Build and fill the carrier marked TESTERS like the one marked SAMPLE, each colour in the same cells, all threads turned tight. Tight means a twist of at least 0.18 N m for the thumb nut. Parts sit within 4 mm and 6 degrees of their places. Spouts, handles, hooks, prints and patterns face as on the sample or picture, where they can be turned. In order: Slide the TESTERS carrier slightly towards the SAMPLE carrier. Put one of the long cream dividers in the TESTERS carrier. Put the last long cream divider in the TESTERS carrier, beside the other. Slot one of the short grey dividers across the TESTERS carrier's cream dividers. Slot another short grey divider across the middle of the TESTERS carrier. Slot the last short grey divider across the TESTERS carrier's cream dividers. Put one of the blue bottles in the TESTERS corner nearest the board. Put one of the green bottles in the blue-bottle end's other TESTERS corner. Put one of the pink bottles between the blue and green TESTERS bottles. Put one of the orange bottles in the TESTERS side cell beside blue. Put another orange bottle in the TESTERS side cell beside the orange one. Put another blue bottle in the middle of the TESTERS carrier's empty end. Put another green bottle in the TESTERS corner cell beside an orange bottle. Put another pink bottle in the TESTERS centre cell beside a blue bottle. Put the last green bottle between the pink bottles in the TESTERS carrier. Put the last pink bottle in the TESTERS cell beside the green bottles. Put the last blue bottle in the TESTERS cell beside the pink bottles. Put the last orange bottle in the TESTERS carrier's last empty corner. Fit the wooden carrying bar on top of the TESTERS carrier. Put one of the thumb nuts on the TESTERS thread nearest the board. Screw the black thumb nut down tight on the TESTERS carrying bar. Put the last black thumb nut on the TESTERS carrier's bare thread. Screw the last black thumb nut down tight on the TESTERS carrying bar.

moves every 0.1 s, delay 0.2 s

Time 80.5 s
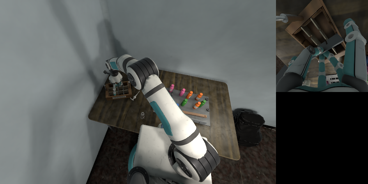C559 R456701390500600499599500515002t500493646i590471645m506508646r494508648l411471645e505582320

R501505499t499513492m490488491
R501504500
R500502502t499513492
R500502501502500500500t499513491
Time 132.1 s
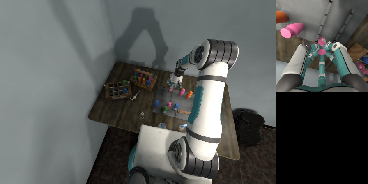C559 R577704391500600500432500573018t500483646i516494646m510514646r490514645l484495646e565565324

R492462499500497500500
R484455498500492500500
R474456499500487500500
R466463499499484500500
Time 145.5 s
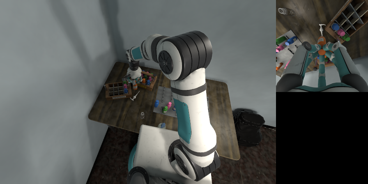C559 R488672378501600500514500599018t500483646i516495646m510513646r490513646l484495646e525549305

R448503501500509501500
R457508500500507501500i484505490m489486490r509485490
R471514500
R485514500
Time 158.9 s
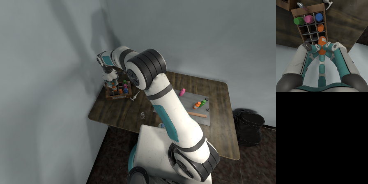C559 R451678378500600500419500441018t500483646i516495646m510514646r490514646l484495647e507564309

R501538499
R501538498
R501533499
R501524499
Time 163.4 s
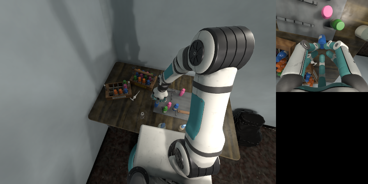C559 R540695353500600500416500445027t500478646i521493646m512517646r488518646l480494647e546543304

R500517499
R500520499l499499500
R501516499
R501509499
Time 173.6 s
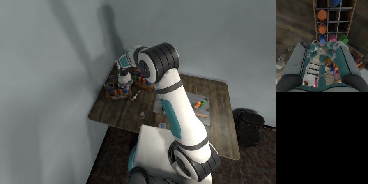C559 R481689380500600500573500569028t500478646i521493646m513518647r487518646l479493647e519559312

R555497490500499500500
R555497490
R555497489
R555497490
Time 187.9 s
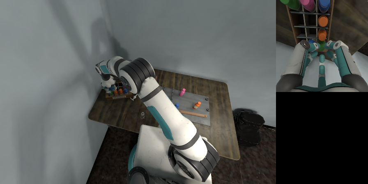C559 R446693376500600501432500426028t500478646i521493646m513518646r487518646l479493647e500575312

R553498501500503500500
R554499500500503500500
R554498500500504500500
R554498500500504499500
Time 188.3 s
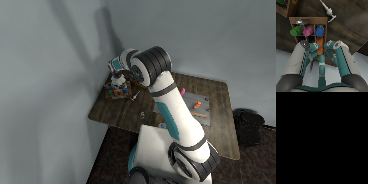C559 R470690377499600501429500430028t500478646i521493646m513518646r487518646l479493647e513561311

R553499500500503499500
R553499500500503500500
R554499501500504500500
R554498501500504499500
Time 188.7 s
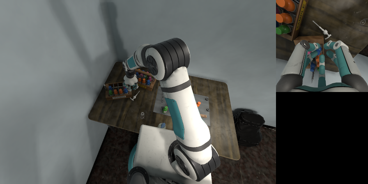C559 R492690378499600501425500434028t500478646i521493646m513518646r487518646l479493647e524555312

R553499500500503499500
R553498500500503500500
R554499500500503500500
R554499501500504499500
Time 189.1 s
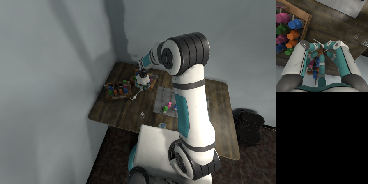C559 R515690378499600500422500438028t500478646i521493646m513518646r487518646l479493647e535551312

R553499500500504499500
R553499500500503500500
R553499500500503500500
R554499501500504499500
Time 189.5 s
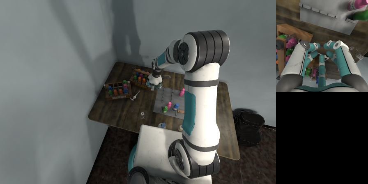C559 R538690379499600500419500442028t500478646i521493646m513518646r487518646l479493647e545550312

R553498501500504499500
R553498500500503499500
R553499500500503500500
R554499500500504500500
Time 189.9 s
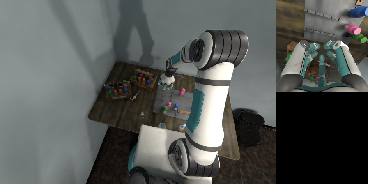C559 R560689379500600500416500446028t500478646i521493646m513518646r487518646l479493647e556550312

R554499500500504499500
R553499501500503499500
R552501500500502500500
R549503500501502500500
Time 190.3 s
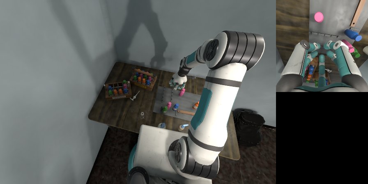C559 R583690380500600500413500451028t500478646i521493646m513518646r487518646l479493647e567552313

R537510500
R523516500500501499500
R510512499
R503504499
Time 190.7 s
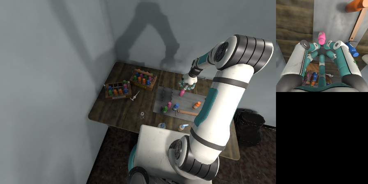C559 R599694380499600500412499452028t500478646i521493646m513518646r487518646l479493647e575557315

hold
hold
hold
hold
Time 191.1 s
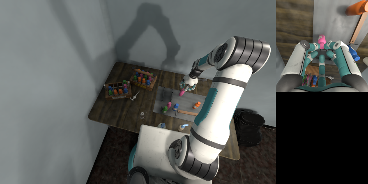C559 R600695380500600500412500453028t500478646i521493646m513518646r487518646l479493647e575557315

R499499500
hold
hold
hold
R501508499500497500500
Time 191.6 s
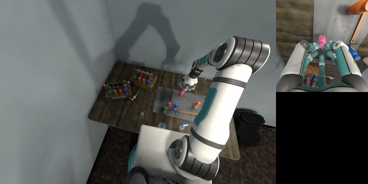C559 R600695380500600500412500453028t500478646i521493646m513518646r487518646l479493647e575557315

R501517499500494500500
R500520499500495500500
R500516499
R500509499
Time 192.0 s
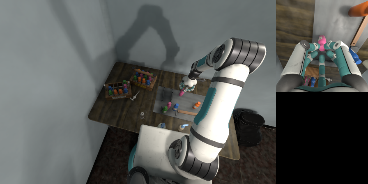C559 R600701380500600500415500448028t500478646i521493646m513518646r487518646l479493647e576561318

hold
hold
hold
Rt500502500i498501500m498498500r502498500l503501500
Rt500504500i497501500m497496500r502497500l505502500
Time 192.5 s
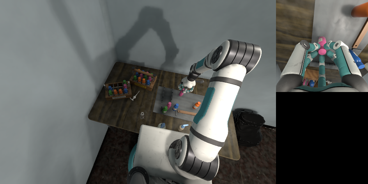C559 R600703380500600500415500447028t500478646i521493646m513518646r487518646l479493647e576562319

Ri497501501
Rt500504501i497501501m497496500r503496500l505502500
Rt500504501i496501501m499500500l501500500
Rt500501500i499500499m499499499r500499500l502501499
Rt500504497i492502495m495493495r504494496l509503495
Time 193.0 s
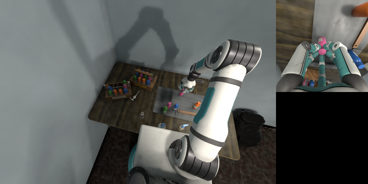C559 R600703380500600500415500447021t500482647i518494647m511515647r489515647l483495647e576562319

Rt500509494i486504491m490486491r508488492l516505491
Rt500513492i482506489m488483489r511485489l519506488
Rt500512493i483506490m489485490
R500492499l518506489
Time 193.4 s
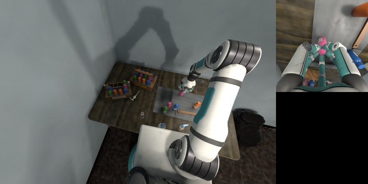C559 R600703380500600500415500447018t500483646i517495646m510514646r490514646l484495647e576562319

R500481499
R493469499501502500500
R479463499500506500500
R467465500500511500500
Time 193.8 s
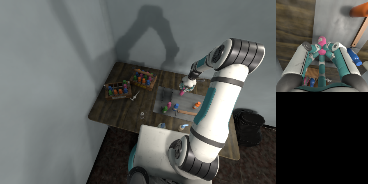C559 R599698380500600500415500448018t500483646i516495646m510514646r490514646l484495646e576560317

R462476501500516500500
R462485502500519501500
R464490502500520501500
R466491501500519500500
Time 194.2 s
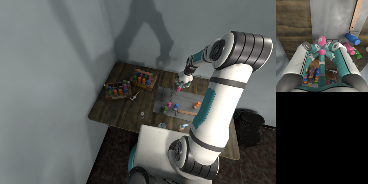C559 R583686381500600501405500468018t500483646i516495646m510514646r490514646l484495646e566550311

R466490500500519500500
R466490500500519501500
R466491501500520501500
R467491501500520501500
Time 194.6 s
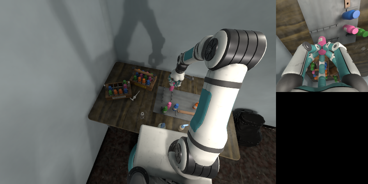C559 R570682382501600501400501493018t500483646i516495646m510514646r490514646l484495646e561548310

R466490501500519500500
R466490501500519500500
R466490501500519501500
R467490500500519501500
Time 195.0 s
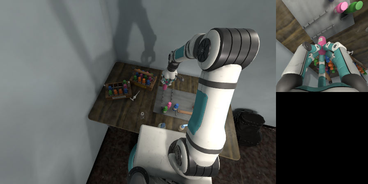C559 R554678383501600500403501525018t500483646i516495646m510514646r490514646l484495646e552546308

R467490500500519501500
R466491501500520500500
R466491501500520500500
R466490501500519501500
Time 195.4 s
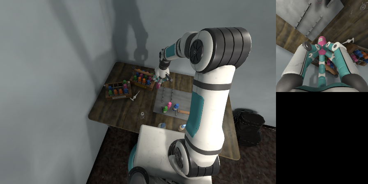C559 R539675384501600500414500552018t500483646i516495646m510514646r490514646l484495646e546545307

R467490501500519501500
R467490501500519501500i484505491
R466491501500519500500
R466491500500519500500
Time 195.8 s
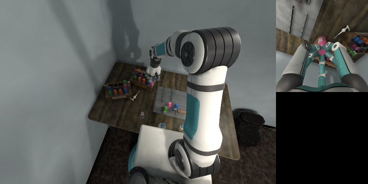C559 R524671385500600500432500574018t500483646i516495646m510514646r490514646l484495646e541545306

R466490500500520501500
R467490501500520501500
R467490501500519500500
R466490501501519500500
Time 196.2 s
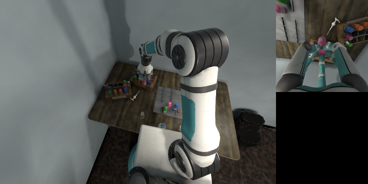C559 R509667385500600500456500590018t500483646i516495646m510514646r490514646l484495646e535546305

R466490500501519501500
R467491500500519501500
R467491501500519501500
R466491501500519500500
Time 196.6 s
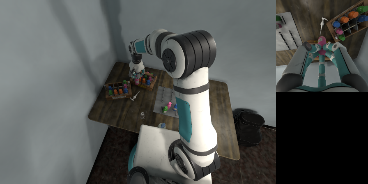C559 R495664386500600500483500599018t500483646i516495646m510514646r490514646l484495646e529548306

R466492500500519500500
R466493501500520501500
R466494501500520501500
R465497501500519500500
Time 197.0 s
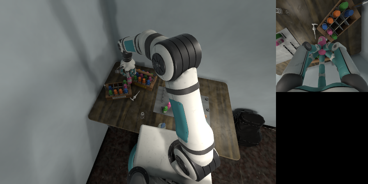C559 R480661387500600500512500599018t500483646i516495646m510514646r490514646l484495646e523551307

R465499501501519500500
R466503500501519501500
R466506500500519501500
R467515501500518500500
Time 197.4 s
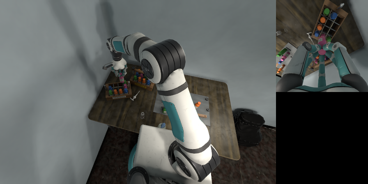C559 R466661388501600500537499593018t500483646i516495646m510514646r490514646l484495646e517555308

R469526501500517500500
R476533500500513501500
R488532500501508501500
R496522499
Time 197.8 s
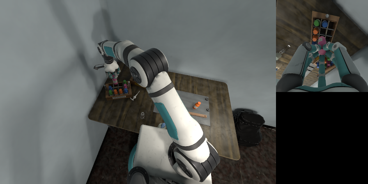C559 R452671389501600499561500579018t500483646i516495646m510514646r490514646l484495646e508568313

R500509498
hold
hold
hold
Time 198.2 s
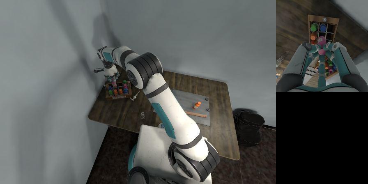C559 R450678389500600500563500578018t500483646i516495646m510514646r490514646l484495646e506571314

hold
Ri485505491m490484489r511486489l517507489
R502498498
hold
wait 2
